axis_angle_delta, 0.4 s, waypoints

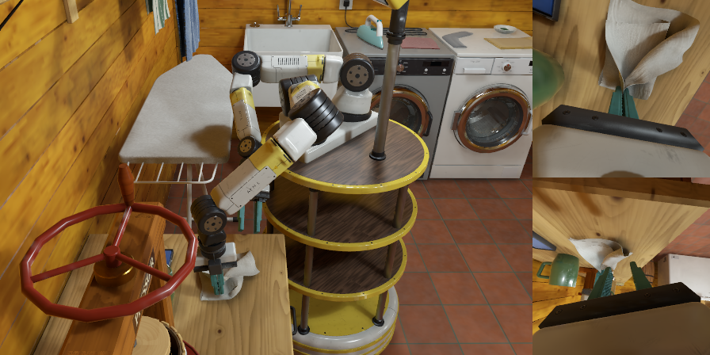R -10 474 86, -56 60 -57, -55 -78 -29, 39. L -98 675 39, 2 -9 -100, -61 -79 6, 2. Camera -846 1279 986, 59 -61 -53, -72 -70 1

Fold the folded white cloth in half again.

right position: 0.4 0.7 -2.2; rotation: -0.30 0.78 -0.55 1.8; gripper: 3.4
left position: 0.0 0.0 0.0; gripper: 0.3
